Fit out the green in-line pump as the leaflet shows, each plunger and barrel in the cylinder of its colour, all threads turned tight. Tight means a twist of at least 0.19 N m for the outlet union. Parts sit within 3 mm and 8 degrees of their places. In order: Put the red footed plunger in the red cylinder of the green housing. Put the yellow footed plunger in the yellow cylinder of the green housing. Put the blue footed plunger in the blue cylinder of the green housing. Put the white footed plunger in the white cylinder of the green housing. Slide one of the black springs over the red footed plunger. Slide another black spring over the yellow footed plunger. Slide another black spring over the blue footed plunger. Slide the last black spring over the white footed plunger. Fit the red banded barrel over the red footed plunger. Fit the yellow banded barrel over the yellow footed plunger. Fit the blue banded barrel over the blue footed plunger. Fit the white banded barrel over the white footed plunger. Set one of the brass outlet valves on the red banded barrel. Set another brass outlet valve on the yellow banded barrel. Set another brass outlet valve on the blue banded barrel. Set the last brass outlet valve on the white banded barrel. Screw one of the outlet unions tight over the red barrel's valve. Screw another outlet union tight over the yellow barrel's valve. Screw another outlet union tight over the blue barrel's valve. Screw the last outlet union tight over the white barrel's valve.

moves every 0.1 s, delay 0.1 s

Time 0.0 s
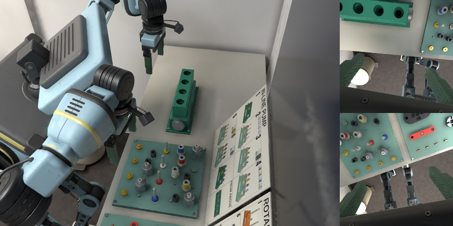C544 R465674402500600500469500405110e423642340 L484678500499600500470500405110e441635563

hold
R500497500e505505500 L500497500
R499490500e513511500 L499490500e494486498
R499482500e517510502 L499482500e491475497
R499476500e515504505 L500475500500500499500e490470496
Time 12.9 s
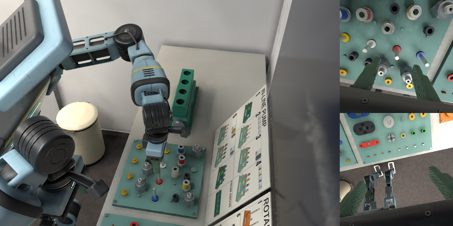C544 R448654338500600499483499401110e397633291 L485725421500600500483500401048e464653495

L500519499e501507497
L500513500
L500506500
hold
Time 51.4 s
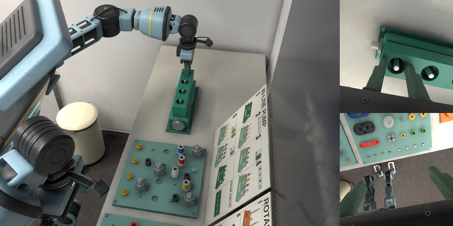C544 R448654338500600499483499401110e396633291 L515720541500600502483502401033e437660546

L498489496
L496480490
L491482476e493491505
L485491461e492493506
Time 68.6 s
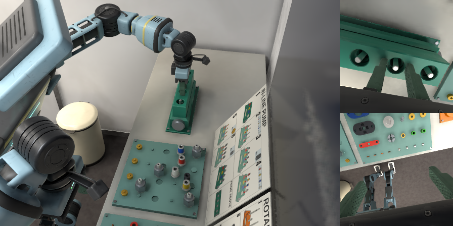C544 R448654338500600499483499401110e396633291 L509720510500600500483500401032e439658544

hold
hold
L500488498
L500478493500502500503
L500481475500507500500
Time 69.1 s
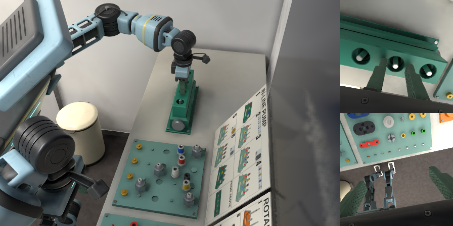C544 R448654338500600499483499401110e396633291 L509717510500600500483500401032e439658544

L500493457500512500500
L501499447500515500500e518494479
L501501445500516500500e520493475
L500502445500516500500
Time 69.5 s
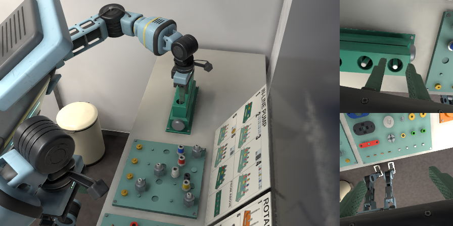C544 R448654338500600499483499401110e396633291 L509714494500600500468500405035e445655538

L500505445500516500500
L501507445500516500500
L501511446500515500500e520500464
L501514447500515500500
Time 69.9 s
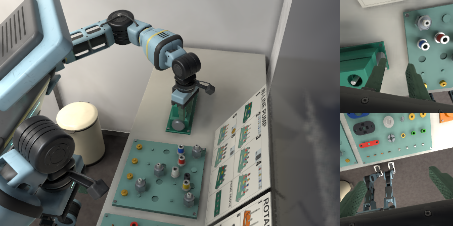C544 R448654338500600499483499401110e396633291 L509717467500600500444500417035e454655525

L501514447500516499500
L500517448500516500500
L501515448500515500500
L501515449500515499500e511506456
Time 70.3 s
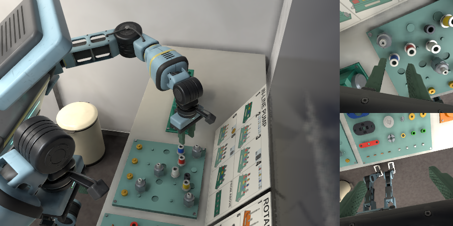C544 R448654338500600499483499401110e396633291 L509723445499600500426500433035e462657508

L501514452500514499500
L501510462500511500500
L500507473499508500500
L500505486
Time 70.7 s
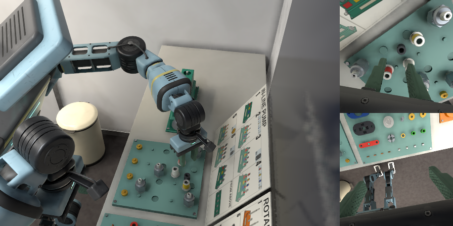C544 R448654338500600499483499401110e396633291 L510728427500600501416500446035e466661490

hold
hold
hold
L500510500
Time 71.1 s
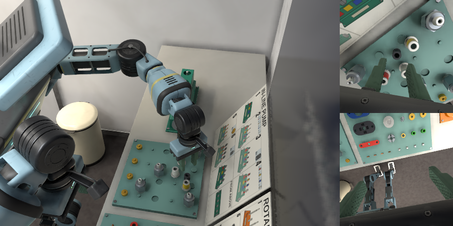C544 R448654338500600499483499401110e396633291 L509730424500600500414500449035e466662487

L499521500
L499528500
L500527500
L500522500
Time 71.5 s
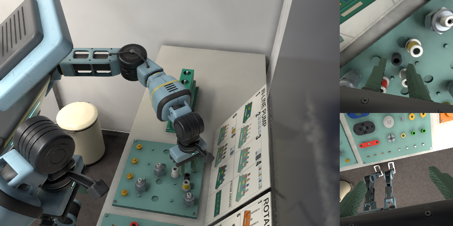C544 R448654338500600499483499401110e396633291 L509738423500600500414500449035e466666486

L500516500e500505497
L500508500
L500502500
hold
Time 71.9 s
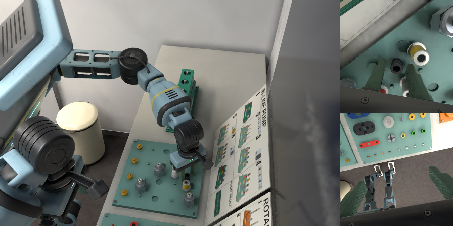C544 R448654338500600499483499401110e396633291 L509744424500600500414500449035e466669485

L500500500500501500465
hold
hold
hold
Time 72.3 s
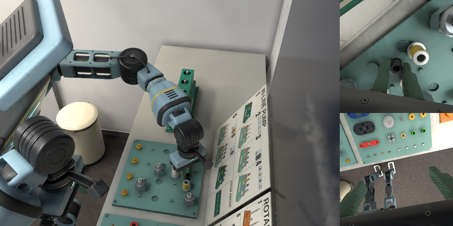C544 R448654338500600499483499401110e396633291 L509744424500600500413500450020e466669485

hold
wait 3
L500492500
L500482500
L500469501
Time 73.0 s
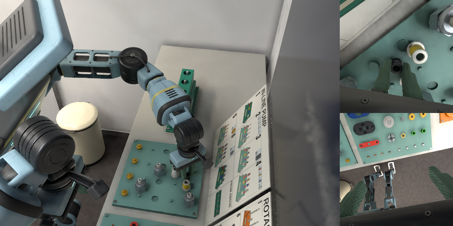C544 R448654338500600499483499401110e396633291 L509742423500600499413500450019e466669485

L499462504500498500500
L498463519500492500500
L497470537500486500500e495478537
L498476548500483501500
